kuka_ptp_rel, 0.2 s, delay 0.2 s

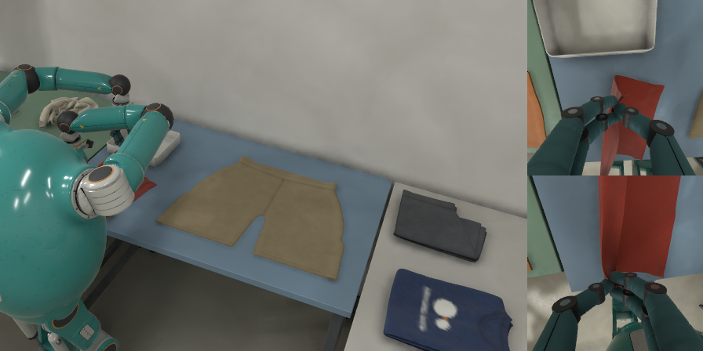R joints 108 10 -86 102 -88 75 19, 255 138 905, 1 0 -100, 7 -100 0, 0, tips 0 -11 145, 12 1 145, -12 -1 145. L joints 85 51 -69 95 -92 89 -25, 487 146 934, -1 0 -100, 7 -100 0, 0, tips 0 7 145, 12 -6 147, -12 2 144. Torso joints 477. Base. Camera -746 -1059 2093, 71 36 -60, 51 -85 9

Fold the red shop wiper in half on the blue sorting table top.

R: PTP_REL {A1 -0.38, A2 0.94, A3 -0.48, A4 1.67, A5 -0.62, A6 -0.36, A7 2.08}
L: PTP_REL {A1 0.18, A2 -1.69, A3 -0.36, A4 -0.40, A5 -0.44, A6 -0.12, A7 -0.22}
